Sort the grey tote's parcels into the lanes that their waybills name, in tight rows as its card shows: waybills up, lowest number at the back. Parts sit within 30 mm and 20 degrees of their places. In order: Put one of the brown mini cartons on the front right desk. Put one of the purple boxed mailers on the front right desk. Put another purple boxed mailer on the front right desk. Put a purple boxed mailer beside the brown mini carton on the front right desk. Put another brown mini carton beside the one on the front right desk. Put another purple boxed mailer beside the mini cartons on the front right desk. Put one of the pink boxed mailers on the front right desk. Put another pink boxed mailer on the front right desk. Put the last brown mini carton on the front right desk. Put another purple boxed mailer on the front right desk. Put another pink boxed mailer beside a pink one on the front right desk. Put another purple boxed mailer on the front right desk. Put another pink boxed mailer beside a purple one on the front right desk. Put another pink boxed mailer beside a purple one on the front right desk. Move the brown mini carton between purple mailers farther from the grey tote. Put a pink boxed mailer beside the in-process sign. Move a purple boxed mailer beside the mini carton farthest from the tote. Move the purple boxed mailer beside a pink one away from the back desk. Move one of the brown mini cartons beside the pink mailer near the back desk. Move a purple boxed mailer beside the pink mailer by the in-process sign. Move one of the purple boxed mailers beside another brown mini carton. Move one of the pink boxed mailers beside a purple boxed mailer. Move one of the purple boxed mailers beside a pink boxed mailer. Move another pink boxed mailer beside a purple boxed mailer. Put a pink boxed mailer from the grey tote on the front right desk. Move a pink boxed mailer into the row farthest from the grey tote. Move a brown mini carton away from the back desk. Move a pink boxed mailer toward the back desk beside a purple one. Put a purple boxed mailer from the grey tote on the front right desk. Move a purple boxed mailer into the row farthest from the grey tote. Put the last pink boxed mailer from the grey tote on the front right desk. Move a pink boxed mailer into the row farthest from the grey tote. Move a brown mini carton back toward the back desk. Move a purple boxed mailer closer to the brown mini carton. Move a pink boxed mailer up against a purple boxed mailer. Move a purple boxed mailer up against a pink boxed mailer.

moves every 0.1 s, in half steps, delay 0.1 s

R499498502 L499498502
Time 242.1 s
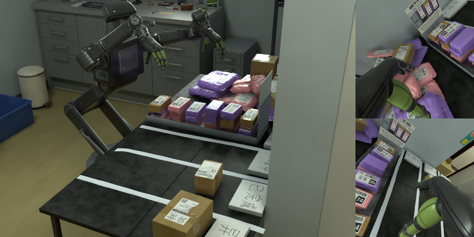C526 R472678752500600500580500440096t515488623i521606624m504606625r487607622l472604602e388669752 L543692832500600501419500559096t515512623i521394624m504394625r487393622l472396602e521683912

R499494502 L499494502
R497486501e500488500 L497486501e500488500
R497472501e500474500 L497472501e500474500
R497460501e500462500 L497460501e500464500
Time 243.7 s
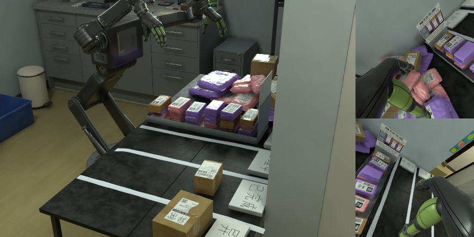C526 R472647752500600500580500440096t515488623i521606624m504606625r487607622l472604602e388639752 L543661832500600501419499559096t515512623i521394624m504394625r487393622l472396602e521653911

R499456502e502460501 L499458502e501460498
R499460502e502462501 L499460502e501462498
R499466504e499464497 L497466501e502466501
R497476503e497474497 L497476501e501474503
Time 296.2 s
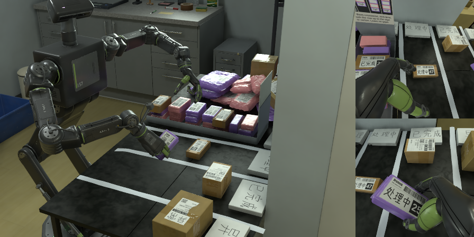C526 R478737646507581559578532447063t514509624i524589628m506586625r490543556l478542551e383694601 L507711733462577449408471525088t515505624i524402626m507401625r490460566l479461560e456660825

R502528475466488501500 L518508563522512472500
R502530477464486500500 L516510563524512474500
R502532477463486502500 L516512563524512474500
R504530476463486502500 L518514565522510474500
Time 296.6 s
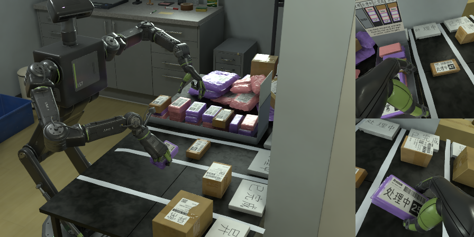C526 R479745639500595533584518449063t514509624i524588628m506586625r490543556l478542551e387692602 L512715749476592468406486531088t515505624i524402626m507401625r490460566l479461560e451655828

R503530478464486500500 L518514565522510472500
R502532477464486500500 L518514565524512472500
R501530479468488502500 L516516563524512474500e477488511
R501524484472490501500 L516516563522512474500e478490509
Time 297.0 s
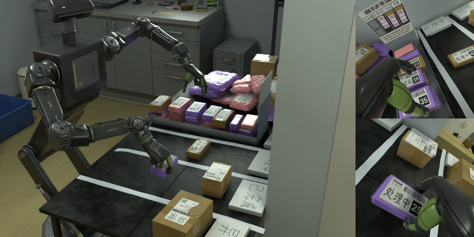C526 R479751634497599510588507454063t514509624i524588628m506586625r490543556l478542551e391693604 L517719762491598484407498537088t515505624i524402626m507401625r490460566l479461560e445651831

R500516487481492500500 L516514558521510476500
L512512551518508479500
R497498497498500499500 L506508532512506485500
L502502513
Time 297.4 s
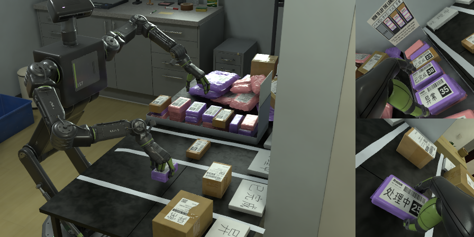C526 R480754632497600501590503457063t514509624i524588628m506586625r490543556l478542551e392693604 L520722774506600496410507543088t515505624i524402626m507401625r490460566l479461560e442648833

R498498499500500500500 L497498501503500499500
R497498501
hold
R496504499503500499500
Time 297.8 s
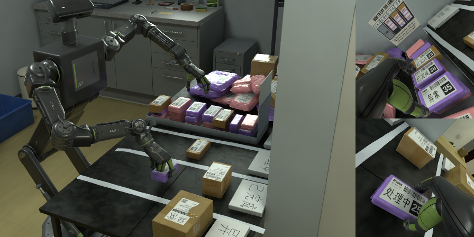C526 R480754632497600501590503457063t514509624i524588628m506586625r490543556l478542551e392693604 L521722774507600497410507543088t515505624i524402626m507401625r490460566l479461560e442648833

R496518499505500498500
R495526496505500498500
R495526496505500498500 L498498499
R495524496505500498500t502531495i499496500
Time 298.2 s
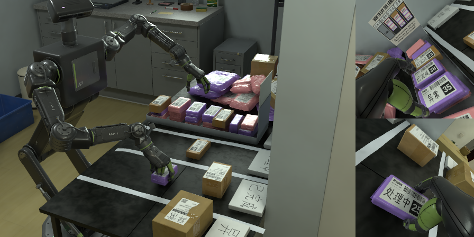C526 R479760632498600505590504457063t514509624i524588628m506586625r490543556l478542551e390695605 L521722773507600497410507543088t515505624i524402626m507401625r490460566l479461560e442648833

R495522496505500498500
R496516499503500497500
hold
hold
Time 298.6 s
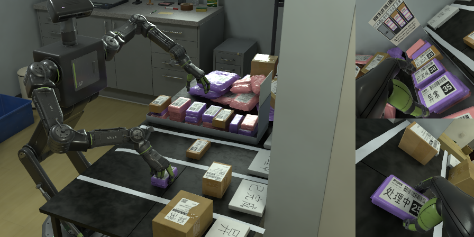C526 R479761632500600507590503457063t515509624i523588628m506586625r490543556l478542551e389697605 L520722774507600497410507543088t515505624i524402626m507401625r490460566l479461560e442648832

hold
R496506499t500516499i500498500m500488498e501496498 L494518487500496500500t500497500i500501500m500502500
R496500499t500501500i500501500m500500501 L487540476500492500500t500491502i500504501m500505501r500500498l500500498
Rt500498500i500502500m500502500 L490550475500492500500t500496500i500502500m500502500r499500500l500500499
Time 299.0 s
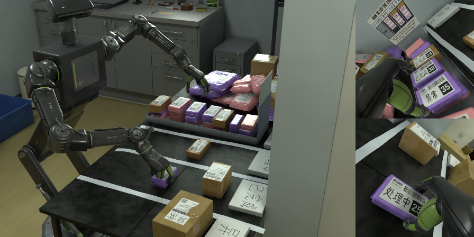C526 R479761632500600507590503457065t515508624i523589628m506587625r490543556l478542551e389696605 L519728771506600497408507540081t515500625i524404626m506404626r490460565l479461559e444650832

R496496499t500496500i500503500m500504500 L491548482t500491501i500505501m500505500r500500498l500500498
R494470500498500499500t500487499i500507499m500509499r500499502l500499501 L494530494t500502500i500499500m500501500r500500501l500500501
R496436501495500496500i500510498m500509500r500496504l501497503 Lt500505499i500499499m500499500
R496408501493500495500t500493500i500511497m500506500r500499505l500499504 Li500498499m500497500
